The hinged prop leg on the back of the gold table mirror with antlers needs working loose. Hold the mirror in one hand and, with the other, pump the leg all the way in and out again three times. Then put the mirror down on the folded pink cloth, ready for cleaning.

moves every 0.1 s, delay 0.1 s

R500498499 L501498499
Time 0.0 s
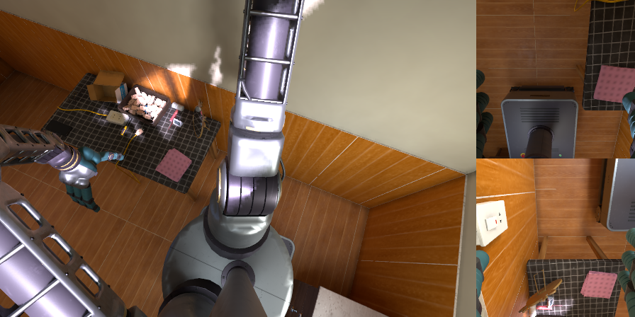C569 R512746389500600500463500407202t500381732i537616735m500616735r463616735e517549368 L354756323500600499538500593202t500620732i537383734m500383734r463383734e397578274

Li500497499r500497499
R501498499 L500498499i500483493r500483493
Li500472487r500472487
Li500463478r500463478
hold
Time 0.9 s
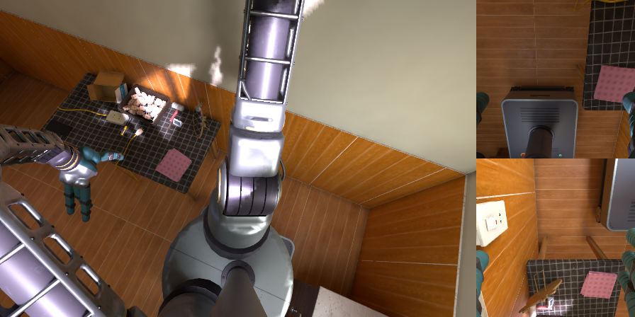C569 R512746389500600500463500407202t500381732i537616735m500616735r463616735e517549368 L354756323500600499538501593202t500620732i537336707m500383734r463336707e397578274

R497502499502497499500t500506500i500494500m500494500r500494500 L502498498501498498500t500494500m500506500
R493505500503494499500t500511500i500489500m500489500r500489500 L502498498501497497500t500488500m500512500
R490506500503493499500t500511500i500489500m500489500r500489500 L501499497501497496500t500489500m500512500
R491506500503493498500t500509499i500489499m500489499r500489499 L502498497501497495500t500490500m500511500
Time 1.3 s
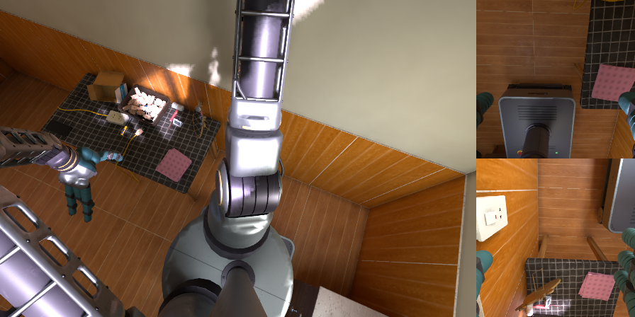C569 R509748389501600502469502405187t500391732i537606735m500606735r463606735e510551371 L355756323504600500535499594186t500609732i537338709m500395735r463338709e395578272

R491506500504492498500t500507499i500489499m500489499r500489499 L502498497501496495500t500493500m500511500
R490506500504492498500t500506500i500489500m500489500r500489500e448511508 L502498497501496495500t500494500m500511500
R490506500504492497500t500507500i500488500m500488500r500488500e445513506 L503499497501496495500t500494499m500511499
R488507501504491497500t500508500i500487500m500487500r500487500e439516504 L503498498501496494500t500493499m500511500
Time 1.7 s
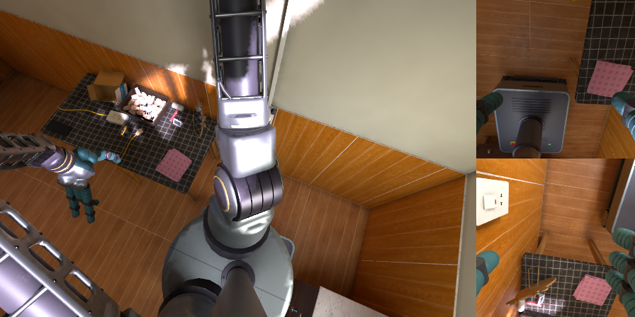C569 R506751390502600507479507403168t500398732i537594734m500594734r463594734e497553373 L356756322510600501530496595167t500602733i537338709m500407735r463338709e392579270

R487508501505490496500t500508500i500488500m500488500r500488500e434520502 L503498496501495494500t500492499m500512500
R485510501506488496500t500509500i500488500m500488500r500488500 L504499496501494493500t500492500m500513500
R482511502508486496500t500509499i500487500m500488500r500488500 L505499495502493491500t500491500m500512500
R480513502508483496500t500510499i500488500m500488500r500488500 L505499495502492490500t500491500m500512500
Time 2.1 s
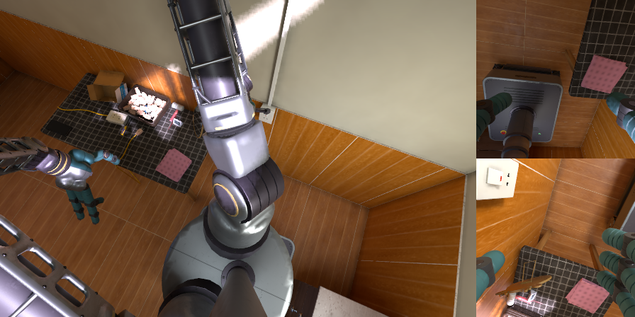C569 R499756391503599516498516401140t500409732i537576734m500577734r463577734e467563373 L358756321520598504520492598140t500592732i537338709m500423734r463338709e385582264

R478513502509482495500t500511500i500488500m500488500r500488500 L504498495502491489500t500491500m500512500
R479513503509483495500t500511500i500488500m500488500r500488500 L505498496502491489500t500490500m500512500
R479512503509483495500t500512500i500488500m500488500r500488500 L505499495502492489500t500490500m500512500
R479512502509483495500t500512500i500488500m500488500r500488500 L506499495503492490500t500489500m500512500
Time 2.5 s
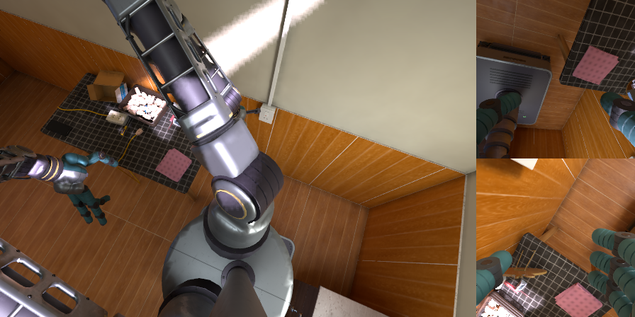C569 R490762394503596527524526406113t500421732i537562734m500562734r463562734e439578368 L361756320533594510506488599115t500581732i537338709m500438734r463338709e378586258

R480511502509483496500t500512500i500488500m500488500r500488500 L506499494503492490500t500489500m500512500
R480511502509482496500t500511500i500488500m500488500r500488500 L505499494502491489500t500490500m500512496
R481511502509482496500t500512500i500488500m500488500r500488500e453547474 L505499495502491489500t500490500m500512489
R481512502509483496500t500512500i500488500m500488500r500488500 L505499495502492489500t500488500m500511484
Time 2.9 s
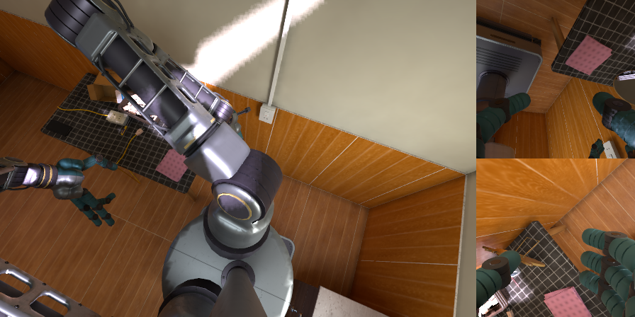C569 R481767396500592539549534420085t500434732i537547735m500548735r463548735e418596358 L364756319544588517491485598088t500570732i537338709m500454730r463338709e371591251

R482511502509483496500t500512500i500489500m500489500r500489500 L506499494503492489500t500488500m500512481
R482511503509483497500t500512500i500495500m500495500r500495500 L506499494502491489500t500488500m500511487
R483510503509483497500t500512500i500497500m500496500r500496500 L506500494502491490500t500488499m500510493
R484511503508482497500t500512500 L506500495503492490500t500488492m500507498
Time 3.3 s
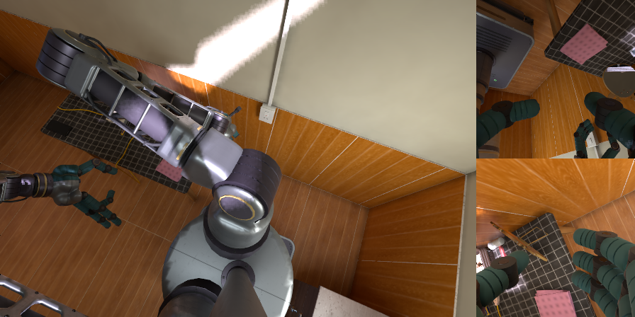C568 R473771398494587549569539439062t500448732i537538734m500538734r463538734e404614347 L366756318554580525476486596060t500556732i537338709m500468711r463338709e365597244

R485511503508482497500t500512500e479545477 L506499495503492490500t500488485
R486511504509483497500t500503499i500497500m500497500r500497500e484547479 L505499494502491489500t500489481
R487510505509483497500t500501500i500499500m500500501r500500501 L506499494502491489500t500489483
R488511505508482497500t500504500m500501500r500501500 L506500494502492490500t500490489
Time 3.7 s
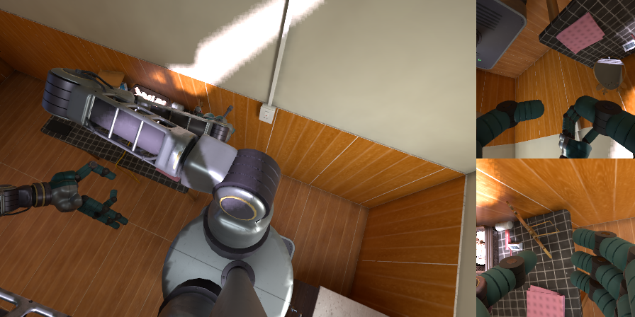C568 R467775401486583555582541460051t500456732i537536734m500536734r463536734e398628340 L369756317561572534464487592041t500541715i537338709m500472711r463338709e361602238

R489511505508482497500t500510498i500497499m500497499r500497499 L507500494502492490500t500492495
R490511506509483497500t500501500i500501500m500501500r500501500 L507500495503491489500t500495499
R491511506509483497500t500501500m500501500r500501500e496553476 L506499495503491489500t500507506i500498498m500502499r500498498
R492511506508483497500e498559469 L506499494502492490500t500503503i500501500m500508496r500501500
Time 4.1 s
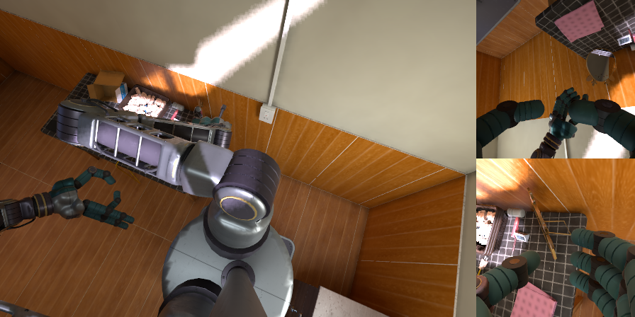C568 R461780405474577559592538490047t500460731i537536734m500536735r463536735e395652329 L372756315566560545449492586033t500534708i537338709m500472711r463338709e355610229

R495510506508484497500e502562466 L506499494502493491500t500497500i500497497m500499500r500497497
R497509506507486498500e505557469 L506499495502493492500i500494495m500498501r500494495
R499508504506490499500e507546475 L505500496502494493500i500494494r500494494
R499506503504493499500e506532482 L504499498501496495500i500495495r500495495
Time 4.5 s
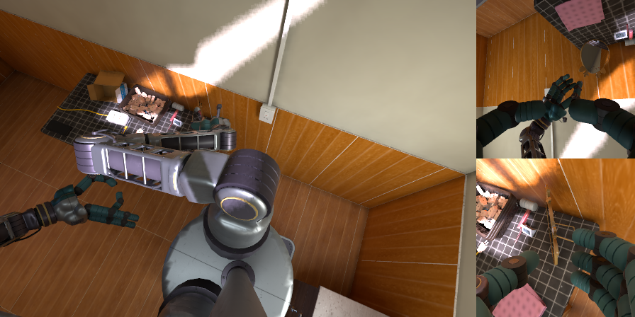C568 R458784407465573559593535513048t500460731i537537734m500537735r463537735e396674317 L374756314568551553440497580030t500532709i537337708m500473710r463337708e353615223

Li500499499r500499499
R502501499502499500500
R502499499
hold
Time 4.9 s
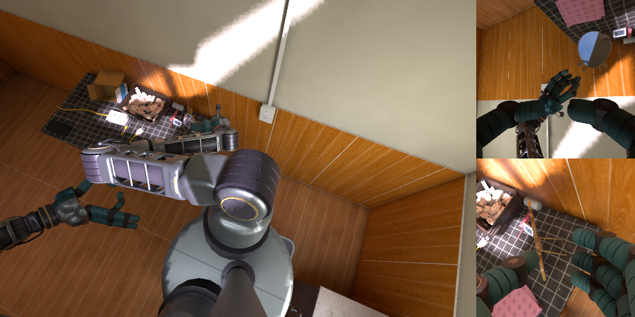C568 R458785408463572559593534517048t500460731i537537734m500537735r463537735e397678315 L374756314568550554439498579030t500531708i537336706m500473710r463336706e352616222

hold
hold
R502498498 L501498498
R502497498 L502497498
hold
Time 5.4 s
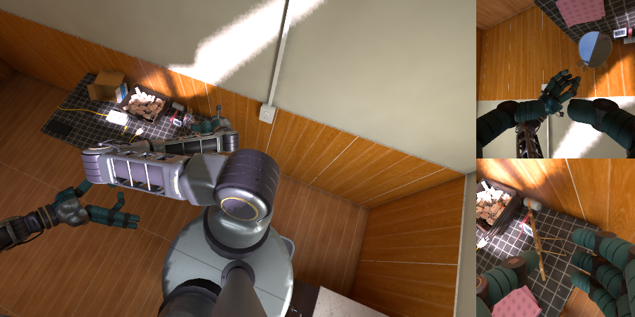C568 R458785408463571560593534517048t500460731i537537734m500537735r463537735e397679315 L374755314568550554439498579030t500531708i537336707m500473710r463336707e352616221

L501498499
hold
hold
R496497500498498500500
R490496501496495499500i500499500m500499500r500499500
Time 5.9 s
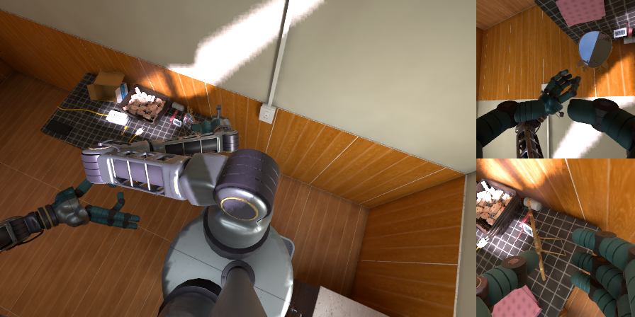C568 R457785408463572559592534517048t500460731i537537734m500537735r463537735e397679315 L374755314568550554439498579030t500531708i537336707m500473710r463336707e352616222

R483501506494492498500t500504500i500496500m500495500r500495500
R477510510493490498500t500505500i500495500m500494500r500494500
R475521513492489498500t500509500
R476529515493489497500t500505500i500495500m500494500r500494500e507508512
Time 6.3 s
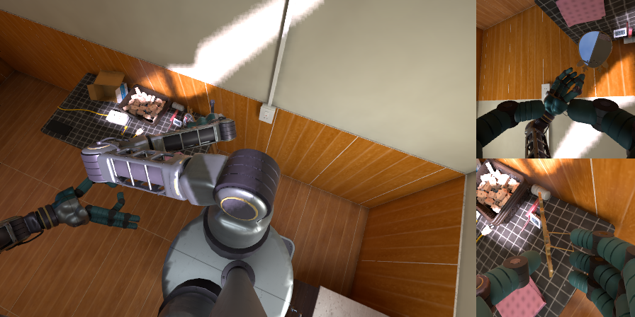C568 R448790411458579545591533526038t500465731i537532734m500532735r463532735e398679318 L374755314568550554439498579030t500531708i537336707m500473710r463336707e352616222

R478531515494490498500t500508500i500491500m500495500r500495500e508510512
R481530514495492498500t500504500i500496500m500495500r500495500
R486525510496495498500t500504500i500496500m500495500r500495500
R489518508498497499500t500504500i500496500m500495500r500495500
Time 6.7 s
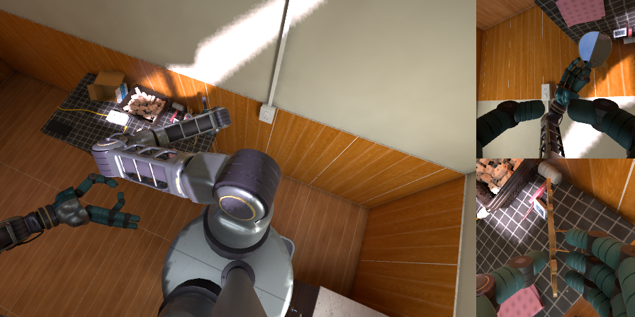C568 R440804416455583532588534535026t500471731i537526734m500526735r463526735e402684323 L374756314568550554439498579030t500531708i537336707m500473710r463336707e352616221

R494509504500498499500m500495500r500495500
R498503501t500504500i500496500m500495500r500495500
Rt500504500i500496500m500495500r500495500
Ri500496500m500495500r500495500
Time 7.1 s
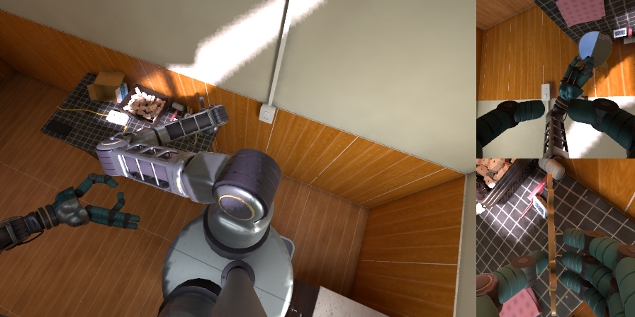C568 R438807418455584531587533536016t500475731i537521734m500520735r463520735e403685324 L374756314568550554439498579030t500531708i537336707m500473710r463336707e352616221

Rt500499500i500496500m500495500r500495500
R501498499i500496500m500495500r500495500
Rt500498500i500496500m500495500r500495500
Ri500495500m500495500r500495500
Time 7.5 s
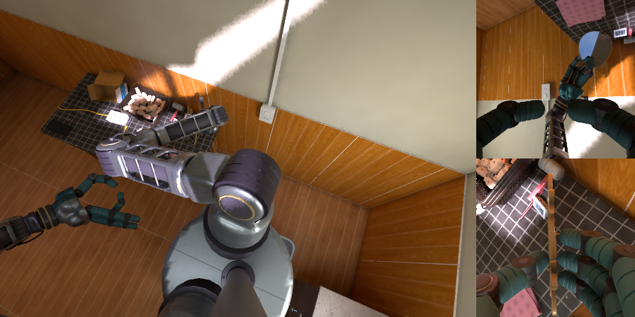C568 R438807417456584531587533536011t500475732i537517734m500514735r463514735e403685323 L375756314568550554439498579030t500531708i537336707m500473710r463336707e352616221

Ri500495500m500495500r500495500
Ri500495500m500496500r500496500
Ri500495500
Rt500504499i500499499m500498499r500498499
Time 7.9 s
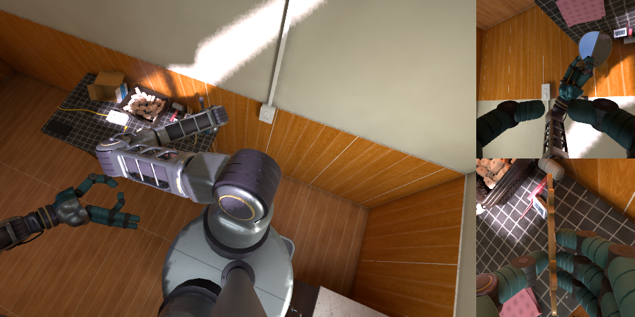C568 R438807417456584531587533536007t500474732i537510734m500509735r463509735e403685323 L375756314568550554439498579030t500531708i537336707m500473710r463336707e352616221

Rt500512496i500496498m500494497r500494497
Rt500521492i500492496m500489495r500489495
Rt500524489i500490495m500487494r500488494
Rt500523490i500489495m500487494r500487494
Rm500486494
R500496499
hold
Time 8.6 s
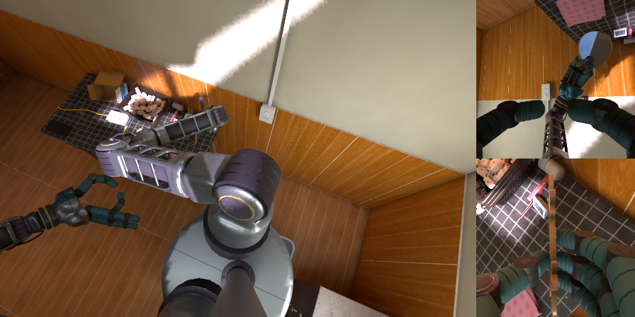C568 R438807417456584531587533536001t500478731i537509733m500508734r463508734e403685323 L375756314568550554439498579030t500531708i537336707m500473710r463336707e352616221

hold
hold
R498486495 L501499500501499499500
R496474491499501501500 L501501500501497497500
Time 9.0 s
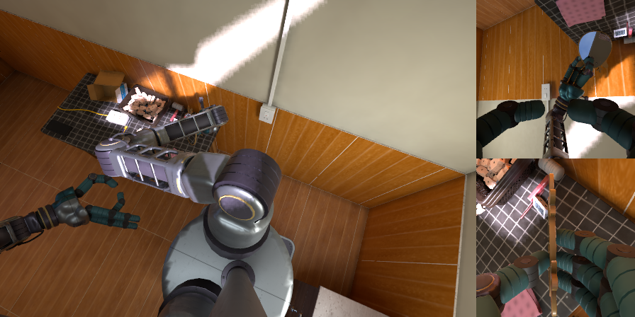C568 R438806417456584531587533536001t500478731i537509733m500508734r463508734e402684322 L375756314568550554439498579030t500531708i537336707m500473710r463336707e352617221

R494469489496507500500 L502502500501496496500
R492471488493512499500 L501503501502495495500
R490474488491515498500 L501503502502494494500
R491476488490517498500 L502504502502493494500
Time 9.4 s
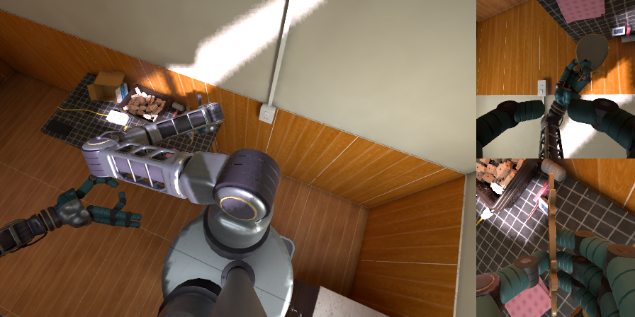C568 R436796414459586531590534526001t500478731i537509733m500508734r463508734e397675320 L375757315568545558435500576030t500531708i537336707m500473710r463336707e351620219

R490477488489517498500 L502504502502493494500
R490477487489517498500 L502503502502493494500
R488477486490517498500 L502504502502494494500
R488477485490517498500 L503504502502494494500
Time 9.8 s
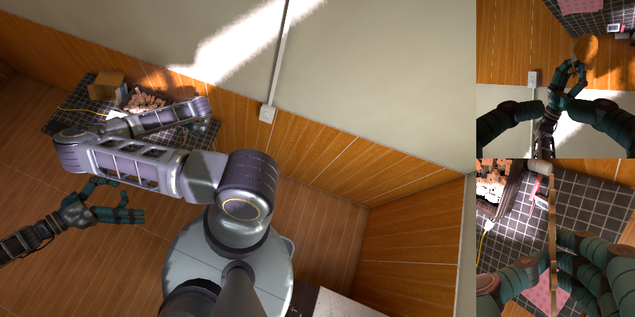C568 R432787408470591527594533495001t500478731i537509733m500508734r463508734e390649316 L375759316566537566428505569030t500531708i537336707m500473710r463336707e350630214

R488478484489516498500 L502504502502494494500
R487478485489516498500 L502504502501493495500
R487479485489517498500 L503505503501493495500
R486478484490517498500e502456496 L502504502502493494500
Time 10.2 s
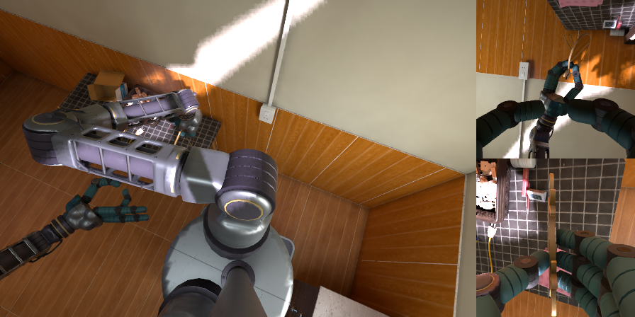C568 R427779402478595520590528467001t500478731i537509733m500508734r463508734e389629315 L376761318563530572423511563030t500531708i537336707m500473710r463336707e349636210

R486479483490516498500e503458496 L503505502502494494500
R485480483489516498500e504461497 L502504502502494494500
R485480484489517498500 L503504503501494494500
R486481483489517498500 L503504502501493494500
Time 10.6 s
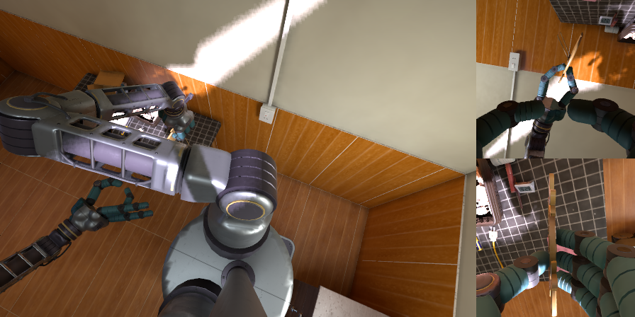C568 R422771395485598511580519443001t500478731i537509733m500508734r463508734e391612313 L377763320559523577419516557030t500531708i537336707m500473710r463336707e349644207

R485480483490516498500 L502503502502493495500
R485481482490516498500e505479498 L503504502502493495500
R485482483489517498500e504484498 L503504503501494494500
R485483483489517499500e504488501 L502503503501494494500
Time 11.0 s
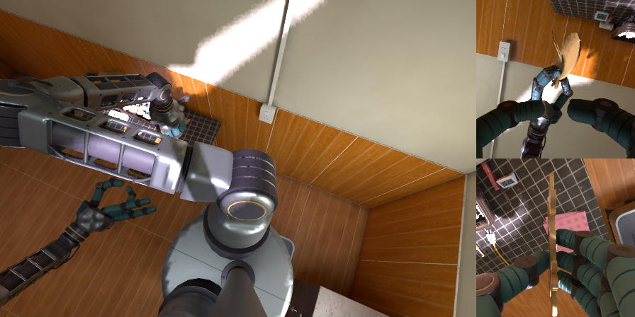C568 R416764388489599500563507423001t500478731i537509733m500508734r463508734e393602312 L377766322553516583416522549030t500531708i537336707m500473710r463336707e349651203

R485483483489516499500 L503503503501494494500
R485483483490516499500 L503503502502493494500
R485483483490516499500 L503503502502493494500e504522486
R486484482489517499500 L503503503502494494500
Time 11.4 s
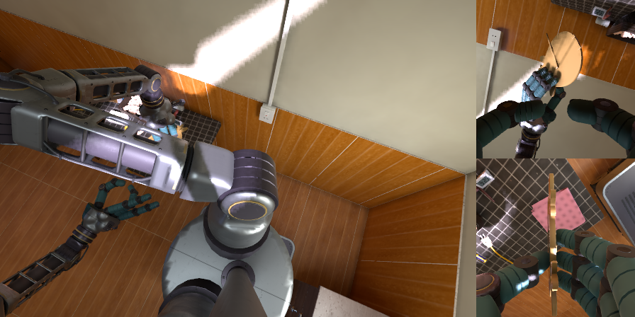C568 R409758380490599489542494410001t500478731i537509733m500508734r463508734e395596311 L378767323547510588414529542030t500531708i537336707m500473710r463336707e350659198

R486484483489517499500e502498503 L502501504501494495500
R487486484489516498500e502499504 L503502503501494495500
R487486484489516498500e502498505 L504501503501493494500
R486485484490516499500e503497508 L503500503502493494500
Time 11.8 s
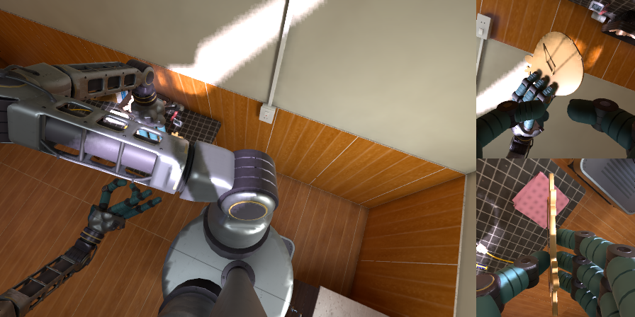C568 R404752373489597477519479404001t500478731i537509733m500508734r463508734e396594312 L379768325540505592414536536030t500531708i537336707m500473710r463336707e352665194

R488486484490516499500e503497508 L503500503501494495500
R488487485490516500500e503498509 L503500502501495495500
R491490489491513500500e503499510 L502499502501496496500
R494492493494509500500 L503499502501497497500
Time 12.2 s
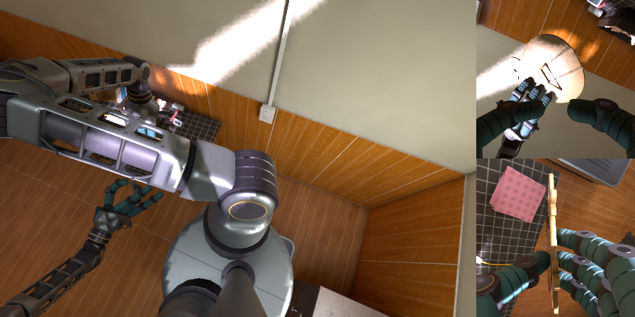C568 R398747366485593467495466406001t500478731i537509733m500508734r463508734e397592313 L379769327532501595414542529030t500531708i537336707m500473710r463336707e353670191

R498495496
R500497498498501501500
L500498499
hold
